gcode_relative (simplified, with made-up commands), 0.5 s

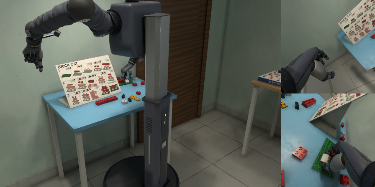R 420 -407 28, 0 0 -100, 42 91 0, 19, tips 16 23 125, 17 69 126, 6 45 63, -10 43 56, -22 42 51. L 291 449 373, 0 0 -100, -94 34 0, 31, tips 15 -15 124, 15 -78 125, 6 -43 74, -10 -40 66, -21 -40 59. Base. Camera -777 1125 722, 52 -76 -39, -82 -57 -1

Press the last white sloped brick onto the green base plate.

T1 G91 G1 X25.7 Y3.7 Z45.4 A2.4 B5.2 C-9.4 S32.1
T1 M100 (thumb) -0.1 -7.5 -0.1
T1 M100 (index) -2.0 8.7 0.0
T1 M100 (middle) 0.0 -1.1 9.9
T1 M100 (ring) 0.0 -2.6 6.7
T1 M100 (little) 0.4 -1.5 5.7
T2 G91 G1 X0.0 Y0.0 Z0.0 A0.0 B0.0 C0.0 S30.8
